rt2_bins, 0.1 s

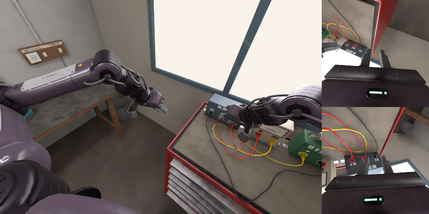R 590 -69 159, 45 36 -82, -12 93 34, 34. L 490 199 199, 44 -38 -81, 16 93 -34, 24. Base. Camera 131 36 586, 66 31 -69, 42 -91 0

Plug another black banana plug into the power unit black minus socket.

1 128 128 128 128 128 128 177 128 128 128 128 128 128 199 128 128 128
